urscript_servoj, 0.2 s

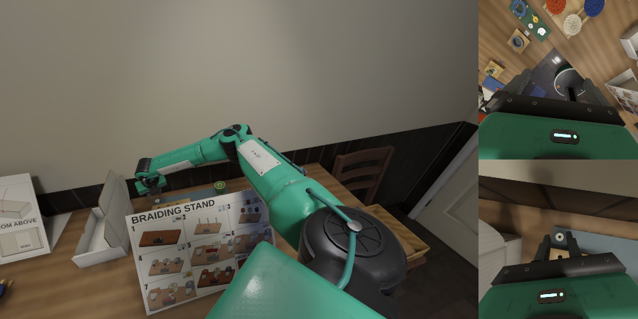R joints 84 36 -109 68 -107 55 -120, 782 -325 58, 35 -11 -93, -30 -95 0, 32. L joints 112 51 -100 89 104 -98 38, 624 337 376, 0 0 -100, 0 -100 0, 110. Torso joints 734. Base. Head -53 35. Camera 110 -70 682, 49 -66 -58, -80 -60 0
servoj([1.4697, 0.6233, -1.8986, 1.1884, -1.8612, 0.9582, -2.0953]) # right
rq_move(181) # right
servoj([1.9600, 0.8899, -1.7416, 1.5618, 1.8122, -1.7049, 0.6691]) # left
rq_move(0) # left
set_torso([0.734])
set_base([0.000, 0.000, 0.0000])
set_head([-0.9270, 0.6109])

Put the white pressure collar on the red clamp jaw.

servoj([1.4487, 0.6153, -1.9015, 1.1720, -1.8695, 0.9389, -2.0925]) # right
servoj([1.9597, 0.8893, -1.7416, 1.5609, 1.8122, -1.7048, 0.6687]) # left
set_head([-0.9260, 0.6109])
